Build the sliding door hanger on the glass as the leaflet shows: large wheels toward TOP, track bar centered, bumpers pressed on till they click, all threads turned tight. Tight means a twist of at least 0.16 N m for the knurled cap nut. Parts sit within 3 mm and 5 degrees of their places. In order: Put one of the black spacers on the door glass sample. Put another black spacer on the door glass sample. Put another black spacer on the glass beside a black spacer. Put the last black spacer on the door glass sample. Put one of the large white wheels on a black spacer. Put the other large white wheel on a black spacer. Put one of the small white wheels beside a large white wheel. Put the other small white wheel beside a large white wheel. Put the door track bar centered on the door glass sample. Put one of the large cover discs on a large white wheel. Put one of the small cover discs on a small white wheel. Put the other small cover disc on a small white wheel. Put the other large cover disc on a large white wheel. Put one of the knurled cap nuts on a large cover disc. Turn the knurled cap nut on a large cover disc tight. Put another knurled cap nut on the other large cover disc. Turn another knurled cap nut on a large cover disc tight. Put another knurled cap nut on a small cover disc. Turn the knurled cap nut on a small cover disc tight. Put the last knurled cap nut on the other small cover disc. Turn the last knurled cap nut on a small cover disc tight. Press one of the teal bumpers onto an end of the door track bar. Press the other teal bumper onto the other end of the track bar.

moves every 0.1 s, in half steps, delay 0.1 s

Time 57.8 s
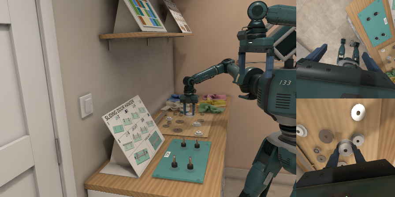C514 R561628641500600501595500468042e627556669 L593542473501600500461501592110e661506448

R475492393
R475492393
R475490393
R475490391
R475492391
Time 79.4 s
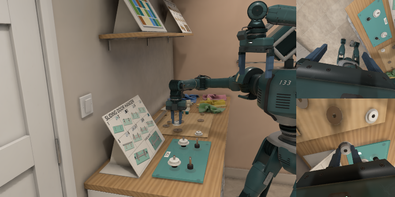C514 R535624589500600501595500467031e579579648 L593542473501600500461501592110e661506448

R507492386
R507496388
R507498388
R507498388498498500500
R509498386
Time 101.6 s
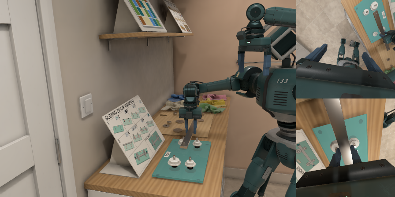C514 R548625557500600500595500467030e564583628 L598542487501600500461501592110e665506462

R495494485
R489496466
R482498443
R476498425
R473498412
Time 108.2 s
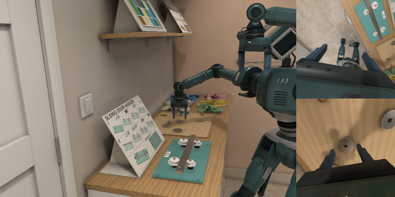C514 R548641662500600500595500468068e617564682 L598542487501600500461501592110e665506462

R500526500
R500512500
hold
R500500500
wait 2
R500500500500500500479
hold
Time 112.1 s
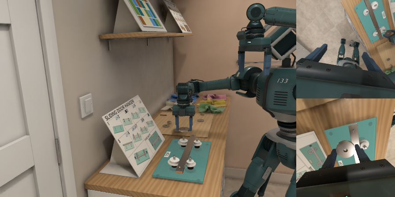C514 R541624564500600500595500468057e566581633 L598542487501600500461501592110e665506462

R498504492
R494514481
R492520471
R491520467
R493518475
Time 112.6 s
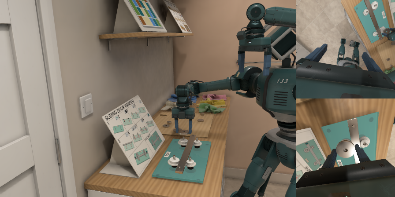C514 R539627560500600500595500468057e565582630 L598542487501600500461501592110e665506462

R498516488
R500516498
R500516500
R500516500
R500518500
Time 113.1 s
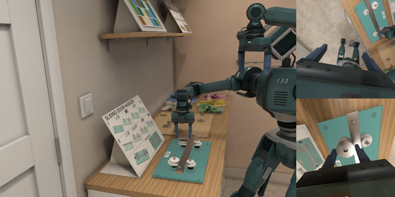C514 R539631557500600500595500468057e564584627 L598542487501600500461501592110e665506462

R500516500
R500512500
hold
hold
hold
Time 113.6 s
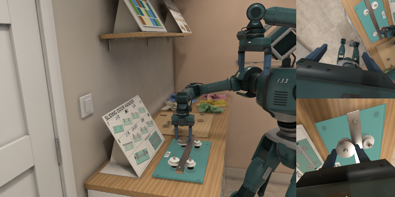C514 R539634557500600500595500468057e564586627 L598542487501600500461501592110e665506462

R500502500500500500510
hold
hold
hold
R500492500
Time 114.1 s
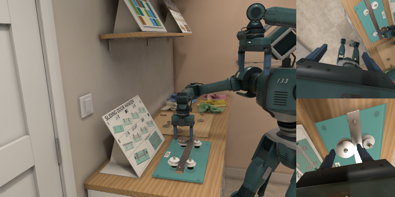C514 R539635557500600500595500468067e564586627 L598542487501600500461501592110e665506462

R500476500
R503456504
R504442511
R511448530500500500489
R522470555
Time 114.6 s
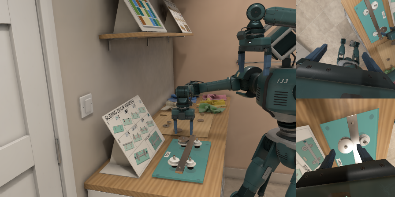C514 R539625559500600500595500468067e564583628 L598542487501600500461501592110e665506462

R531492579
R538502592
R539506598
R539508596
R539508598
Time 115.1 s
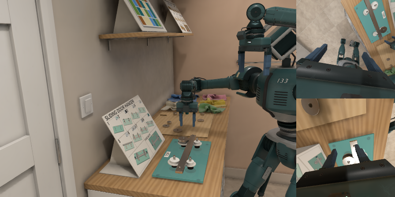C514 R550624583500600500595500468056e576580653 L598542487501600500461501592110e665506462

R539506598
R539506598
R539508598
R539508598
R539506598
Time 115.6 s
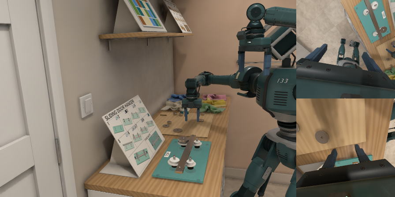C514 R561626609500600500595500468056e598573674 L598542487501600500461501592110e665506462

R539506598
R539508598
R539508596
R539506596e609462522
R539506598
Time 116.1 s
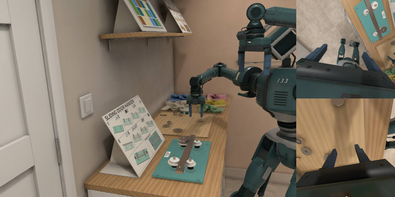C514 R572627634500600500595500468056e627561683 L598542487501600500461501592110e665506462

R537506598
R537506597502500500500
R536506593
R531506577
R523504559e548496494
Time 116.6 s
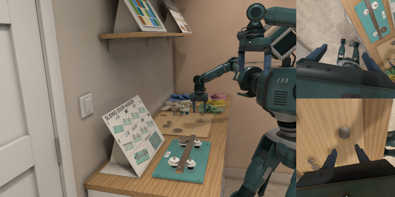C514 R581629656501600500595499468056e646554683 L598542487501600500461501592110e665506462

R513502534
hold
hold
hold
hold
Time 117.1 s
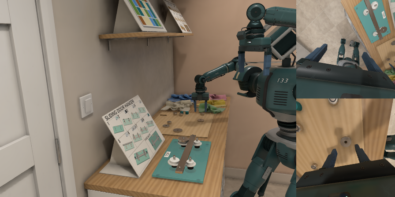C514 R584629662501600500595499468056e652554682 L598542487501600500461501592110e665506462

R500516500500500502500
R500532500
R500552500
R500564500
R500560500
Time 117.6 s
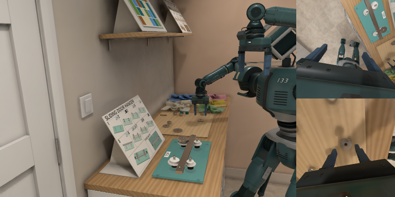C514 R584639662500600500595500468056e649554682 L598542487501600500461501592110e665506462

R500544498
R500524500
R500510500
hold
hold
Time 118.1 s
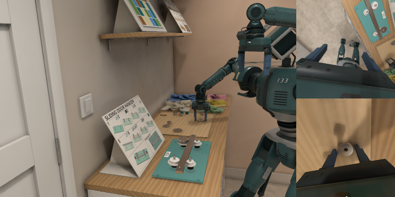C514 R584645662500600500595500468056e646555683 L598542487501600500461501592110e665506462

R500500500500500500479
hold
hold
hold
R500498500
R500484500e512504499
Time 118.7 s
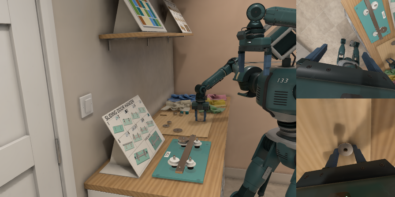C514 R584645662500600500595500468044e646555683 L598542487501600500461501592110e665506462

R500466498
R498446490
R497438474
R488452445
R480474416
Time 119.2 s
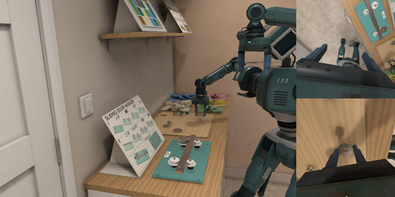C514 R582633657500600500595501468044e648554683 L598542487501600500461501592110e665506462

R477488399e424524508
R478490396e415534506
R476490395
R476490395
R476490395500500498500
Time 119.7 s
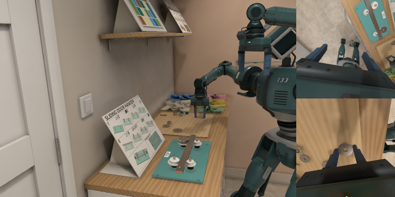C514 R575630629499600501595501468044e625562683 L598542487501600500461501592110e665506462

R476490395
R476490395
R476490395
R475490393
R475490393
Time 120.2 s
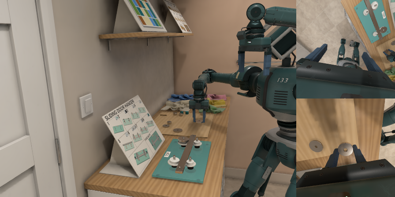C514 R568628602500600501595500468044e594574671 L598542487501600500461501592110e665506462

R476488395
R476488395
R475490393
R476490395e434512401
R477492399e445502405
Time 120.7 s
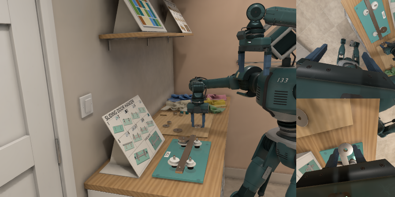C514 R562626577500600501595500468044e575581652 L598542487501600500461501592110e665506462

R478492405498500500500e458506407
R484494426e472506426
R489496449e484502452
R495498475e492496479
Re498500490
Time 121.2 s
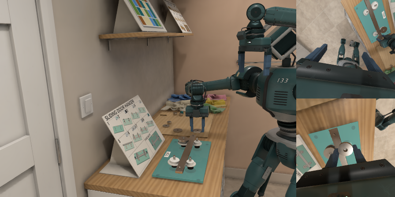C514 R557624557500600500595500468044e565582631 L598542487501600500461501592110e665506462

hold
hold
R496510491
R494518481
R493520475
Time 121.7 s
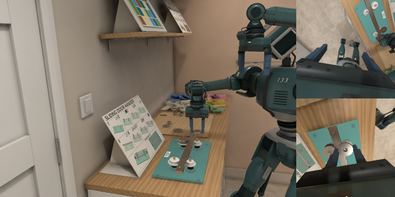C514 R556626555500600500595500468044e564583628 L598542487501600500461501592110e665506462

R493518477
R497518486
R499516496
R500516500
R500516500
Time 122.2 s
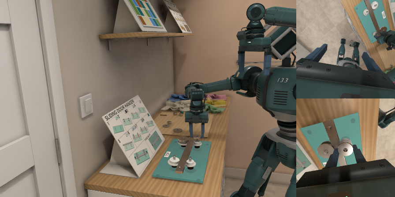C514 R555631552500600500595500468044e564585625 L598542487501600500461501592110e665506462

R500518500
R500518500
R500514500
R500510500
hold
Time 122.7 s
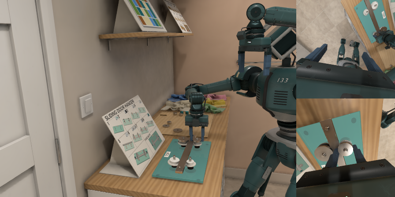C514 R555634552500600500595500468044e564587626 L598542487501600500461501592110e665506462

hold
hold
R500502500500500500511
hold
hold
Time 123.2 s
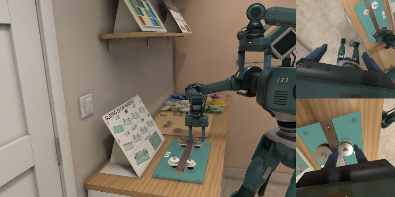C514 R555635552500600500595500468054e564587626 L598542487501600500461501592110e665506462

hold
R500492500
R500476500
R499458504
R497444513
R490446529
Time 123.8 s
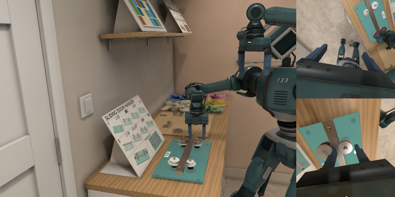C514 R555630552500600500595500468055e564585626 L598542487501600500461501592110e665506462

R477468558
R468492580
R463506596
R462508600
R460508602
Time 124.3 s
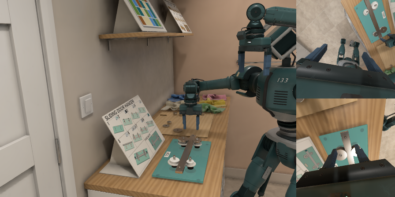C514 R548624571500600500595500468055e570581644 L598542487501600500461501592110e665506462

R462508602
R461508604
R461510604
R461510604
R460508602
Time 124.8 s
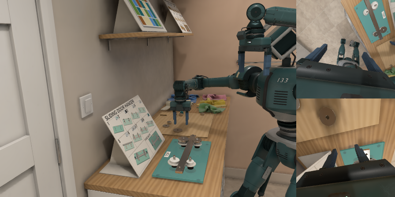C514 R539626598501600500595499468055e582578661 L598542487501600500461501592110e665506462

R460508602
R462508602500500502500
R462508602
R460508602
R461508596
